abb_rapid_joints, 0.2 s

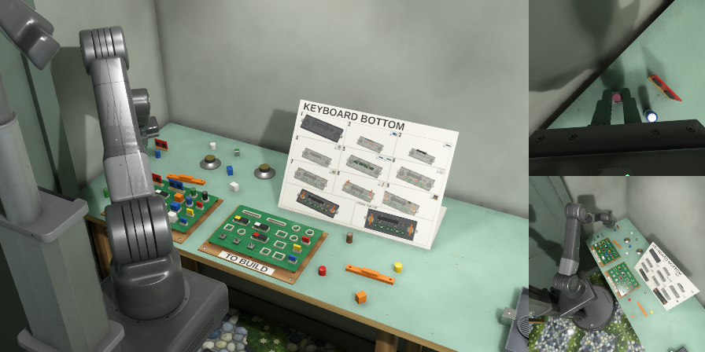R joints -45 66 63 4 28 -8, 608 459 28, 27 31 -91, 76 -65 0, 15. Torso joints 496. Base. Camera -631 -663 1039, 72 40 -57, 47 -88 -2
MoveAbsJ [-44.6,65.5,62.7,3.6,27.7,-7.6], vmax, fine, tool0;
g_MoveTo 14.6;
Set_torso [495.6];
Set_base [0.0,0.0,0.0];

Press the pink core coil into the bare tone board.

MoveAbsJ [-43.9,60.9,65.7,5.3,29.5,-10.9], vmax, fine, tool0;
g_MoveTo 0.0;
Set_base [0.1,0.0,0.0];
